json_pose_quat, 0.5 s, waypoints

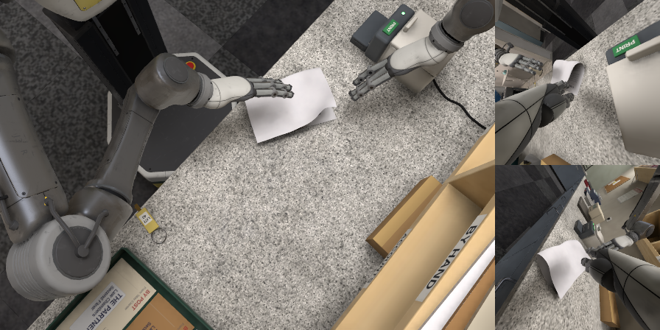R 413 -13 107, 42 -10 -90, 28 96 2, 39, tips 31 105 101, 29 155 105, 5 166 110, -19 156 105. L 644 264 115, 46 -17 -87, 76 58 29, 37, tips 30 -105 101, 29 -154 104, 5 -162 114, -19 -156 105. Camera 623 -233 953, -15 17 -97, 75 66 -1
{"right": {"position": [0.413, -0.013, 0.107], "rotation": [0.221, 0.141, 0.965, -0.020], "gripper": 0.039, "thumb": [0.031, 0.105, 0.101], "index": [0.029, 0.155, 0.105], "middle": [0.005, 0.166, 0.110], "ring": [-0.019, 0.156, 0.105]}, "left": {"position": [0.644, 0.264, 0.115], "rotation": [0.250, 0.459, 0.851, 0.037], "gripper": 0.037, "thumb": [0.030, -0.105, 0.101], "index": [0.029, -0.154, 0.104], "middle": [0.005, -0.162, 0.114], "ring": [-0.019, -0.156, 0.105]}}

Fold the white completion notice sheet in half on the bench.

{"right": {"position": [0.422, 0.079, 0.086], "rotation": [0.227, 0.201, 0.953, -0.025], "thumb": [0.030, 0.105, 0.101], "index": [0.029, 0.155, 0.104], "ring": [-0.019, 0.157, 0.105]}, "left": {"position": [0.645, 0.264, 0.115], "gripper": 0.038, "thumb": [0.030, -0.104, 0.101], "index": [0.029, -0.155, 0.104], "middle": [0.005, -0.166, 0.109]}}
